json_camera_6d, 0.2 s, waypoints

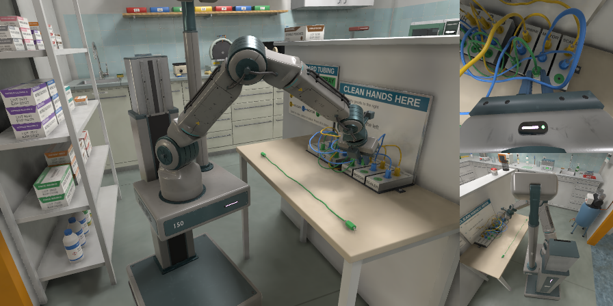R 460 25 954, 49 55 67, 68 24 -69, 16. Base. Camera 1193, -5 -93 -37
{"arm": {"position": [0.460, 0.025, 0.954], "rotation": [0.541, -0.801, 0.257, 0.681, 0.238, -0.692], "gripper": 0.016}, "base": [0.000, 0.000, 0.000]}

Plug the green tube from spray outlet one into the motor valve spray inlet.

{"arm": {"position": [0.470, 0.025, 0.962], "rotation": [0.536, -0.815, 0.220, 0.662, 0.244, -0.709], "gripper": 0.000}, "base": [0.000, 0.000, 0.000]}
